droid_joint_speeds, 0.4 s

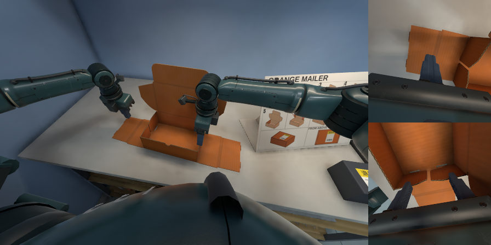R joints 86 11 -96 88 85 -83 -8, 439 16 88, 1 -1 -100, 100 -7 1, 78. L joints 80 67 -90 102 80 -74 31, 473 351 86, 17 -2 -99, -9 -100 0, 0. Torso joints 432. Base. Camera 104 16 509, 66 14 -74, 21 -98 0

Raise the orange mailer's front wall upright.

[0.00, 0.00, 0.00, 0.00, 0.00, 0.00, 0.00, 0.28, -0.20, -0.03, -0.03, -0.60, 0.18, -0.03, -0.57, 1.00, 0.000, 0.000, 0.000, 0.000]
